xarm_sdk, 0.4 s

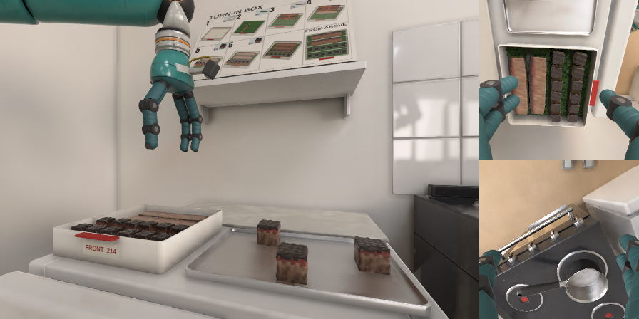R 389 -204 1169, 0 0 -100, 0 100 0, 126, tips 0 -75 146, 12 74 147, -12 74 147. L 362 435 1038, 0 0 -100, -89 -46 0, 90, tips 0 54 146, 12 -53 147, -12 -53 147. Base. Head 46 0. Camera 161 65 1007, 70 72 0, 72 -70 0
right.set_servo_cartesian([389.3, -204.3, 1168.6, 179.8, 0.2, 179.8])
right.set_gripper_position(850)
right.move_thumb(0.0, -74.9, 145.6)
right.move_index(11.5, 73.6, 146.7)
right.move_middle(-11.5, 73.6, 146.7)
left.set_servo_cartesian([362.0, 434.9, 1037.5, -179.9, -0.1, -62.9])
left.set_gripper_position(606)
left.move_thumb(0.0, 54.4, 145.9)
left.move_index(11.5, -52.5, 146.8)
left.move_middle(-11.5, -52.7, 146.7)
base.move(0.0, 0.0, 0.0)
head.move(45.9, 0.0)

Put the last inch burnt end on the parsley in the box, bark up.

finish()
